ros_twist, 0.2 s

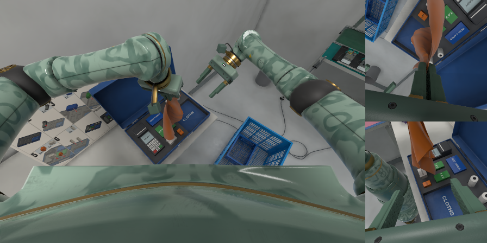R 474 -94 279, -43 67 -61, 84 55 0, 77. L 382 49 344, 25 -10 -96, 30 95 -2, 3. Base. Head 0 63. Camera 84 0 741, 45 0 -89, 0 -100 0

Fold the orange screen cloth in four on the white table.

right_twist: {linear: {x: -0.020, y: 0.004, z: -0.022}, angular: {x: 0.16, y: 0.11, z: -0.04}}
right_gripper: {position: 0.080}
left_twist: {linear: {x: -0.008, y: -0.003, z: 0.000}, angular: {x: -0.04, y: -0.17, z: -0.63}}
left_gripper: {position: 0.005}
cmd_vel: {linear: {x: 0.000, y: 0.000}, angular: {z: 0.00}}
head: {pan: 0.00, tilt: 0.00}
